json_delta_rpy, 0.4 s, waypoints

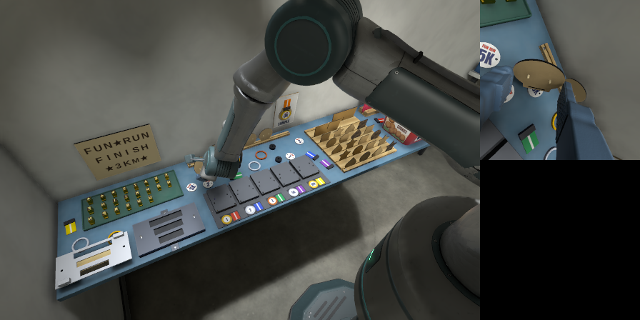R 717 117 91, 69 -27 -68, 30 -74 60, 60. Base. Camera 195 440 733, 51 -46 -73, -67 -74 0

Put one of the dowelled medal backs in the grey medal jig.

{"arm": {"position": {"x": -53.9, "y": 28.6, "z": -1.6}, "rotation": {"roll": -26.2, "pitch": 22.8, "yaw": 34.2}, "grip": 0.60}}
